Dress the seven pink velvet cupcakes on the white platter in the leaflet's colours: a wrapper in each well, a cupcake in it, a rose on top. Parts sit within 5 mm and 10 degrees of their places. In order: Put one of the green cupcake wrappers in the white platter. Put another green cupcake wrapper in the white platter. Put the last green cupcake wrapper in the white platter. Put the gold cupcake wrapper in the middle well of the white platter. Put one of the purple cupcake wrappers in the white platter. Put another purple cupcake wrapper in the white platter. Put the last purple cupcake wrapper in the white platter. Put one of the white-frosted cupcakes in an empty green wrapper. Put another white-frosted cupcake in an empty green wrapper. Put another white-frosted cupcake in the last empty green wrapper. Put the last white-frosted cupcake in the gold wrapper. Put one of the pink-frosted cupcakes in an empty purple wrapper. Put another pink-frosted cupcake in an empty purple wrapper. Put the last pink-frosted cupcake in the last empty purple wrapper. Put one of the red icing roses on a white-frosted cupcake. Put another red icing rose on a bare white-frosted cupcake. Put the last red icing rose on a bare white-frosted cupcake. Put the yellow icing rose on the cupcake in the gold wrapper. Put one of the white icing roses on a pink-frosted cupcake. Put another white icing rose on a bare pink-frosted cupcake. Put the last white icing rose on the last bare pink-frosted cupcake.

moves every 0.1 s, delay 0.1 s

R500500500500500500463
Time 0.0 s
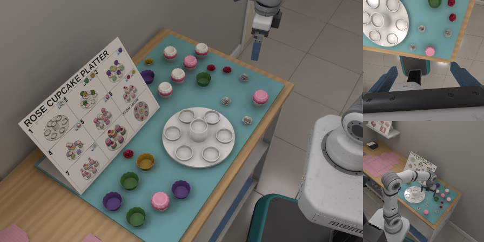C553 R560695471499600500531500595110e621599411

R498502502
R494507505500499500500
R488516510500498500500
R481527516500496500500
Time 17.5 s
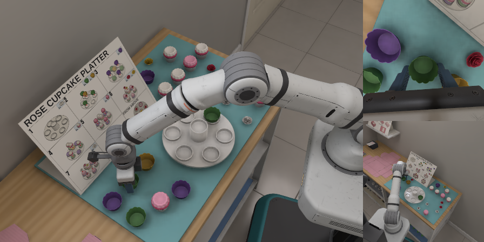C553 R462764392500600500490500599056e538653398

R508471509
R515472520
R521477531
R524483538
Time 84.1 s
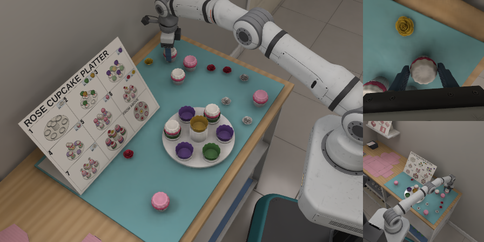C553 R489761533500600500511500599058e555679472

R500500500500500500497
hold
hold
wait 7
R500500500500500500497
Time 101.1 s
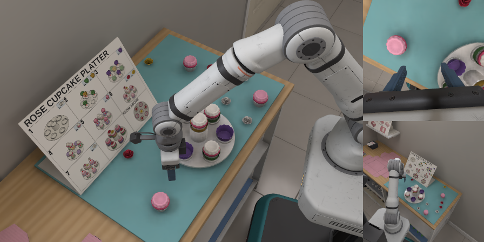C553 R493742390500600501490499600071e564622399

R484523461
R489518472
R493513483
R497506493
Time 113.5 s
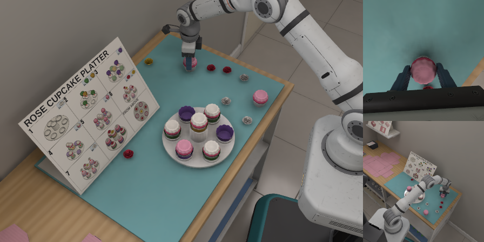C553 R508761521500600500511500599052e564651467

R501500500500500500509
R501500500500500500497
R500500500500500500496
R500499500500500500509
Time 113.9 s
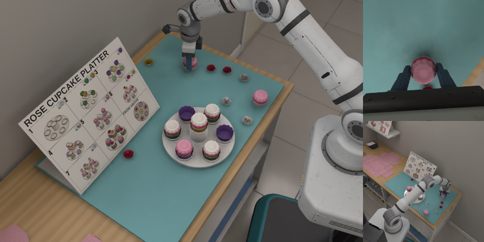C553 R508761521500600500511500599052e564651467

hold
R500500500500500500497
hold
hold
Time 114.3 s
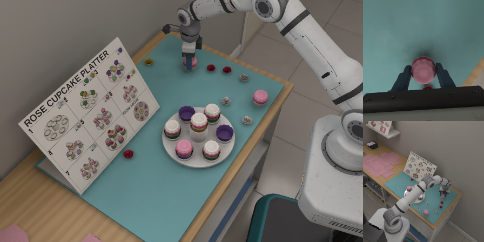C553 R508761521500600500511500599050e564651467

R500500500500500500496
R500500500500500500509
R500500500500500500497
R500496500500500500496
R500490500500500500509
R500485494
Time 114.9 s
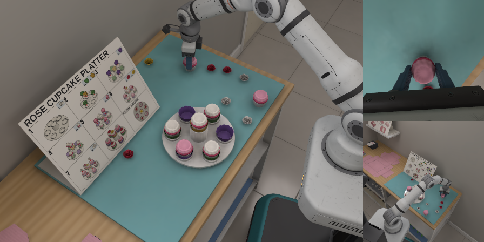C553 R508760521500600500511500599047e564651467

R500483483500500500497
R499482470
R498480458
R499480452500500500509
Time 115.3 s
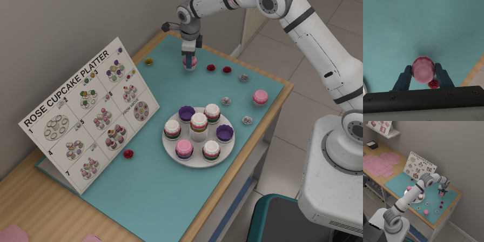C553 R508754514500600500511500599047e566643462

R499480450500500500497
R499481450500500500496
R499482449499500500509
R499487448499500499497
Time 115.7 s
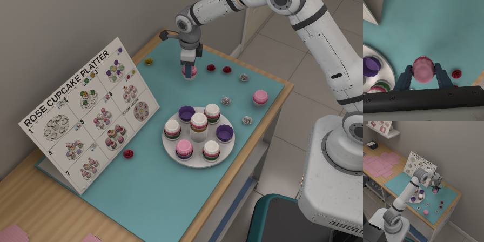C553 R508745492499600501511499599045e568631449

R498495448
R497503448500500500509
R497509450
R497510460499500500497
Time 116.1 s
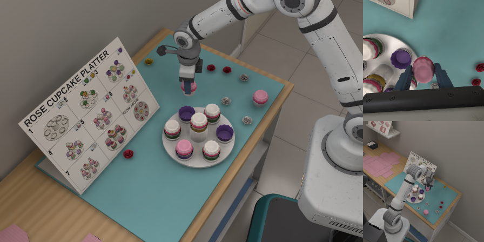C553 R507743470500600501511499599045e569624436

R498510474499500500509
R499507486499500500509
hold
R500500499
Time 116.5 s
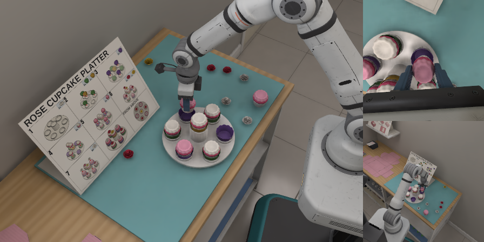C553 R506747457500600500511500599045e567623431

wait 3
R500499500500500500509
hold
hold
R499506500
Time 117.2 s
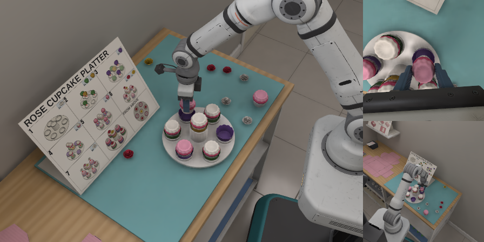C553 R506747457500600500511500599046e567623431

R498513500
R498516500500500500509
R499515500
R500512500
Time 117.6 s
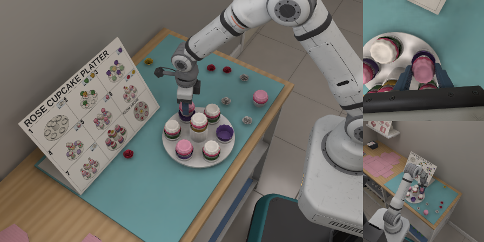C553 R505752457500600500511500599046e564626432

R501509500
R500505500
R500502500500500500525
hold
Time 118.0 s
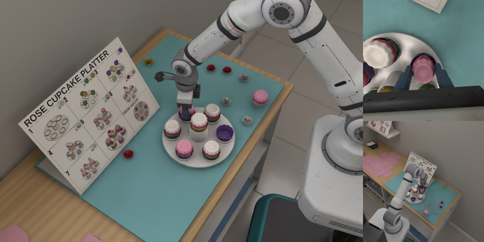C553 R505756457500600500511500599046e562628433

hold
hold
hold
hold
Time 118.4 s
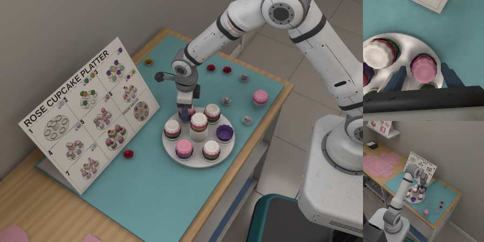C553 R505756457500600500511500599071e562628433

R500492500
R501484500
R503477502
R508474505500502499500
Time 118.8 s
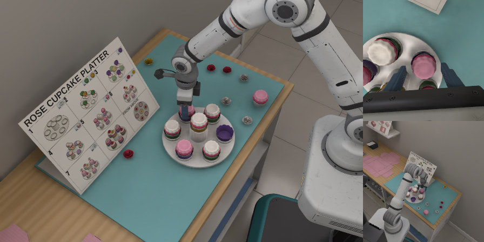C553 R506751457500600500511500599071e564626432

R520475511500505498500
R534479517500508497500
R544485519499511495500
R548490518499513494500
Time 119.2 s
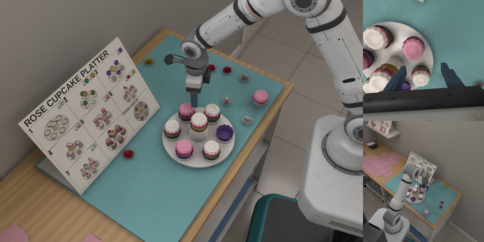C553 R516742462503600499520500598071e572619432

R550496515498515494500
R552500512498516493500
R552504511497516493500
R552508510497516494500
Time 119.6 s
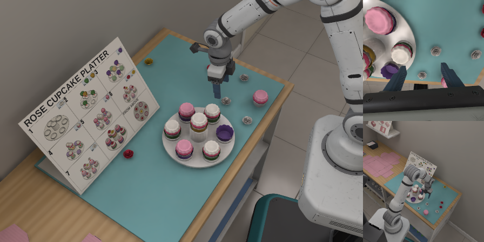C553 R538740469512599494541500591071e582615436

R551511509497516494500
R550513509497515494500
R547516509497512495500
R543517509498509497500
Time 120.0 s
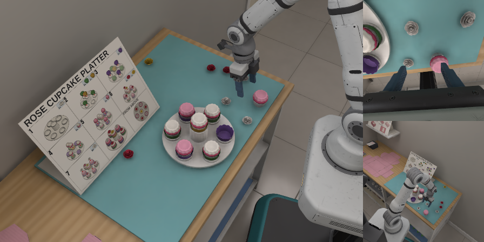C553 R560746473517597486561500579071e589614442

R531514507499506498500
R518510504499503498500
R507505502
hold
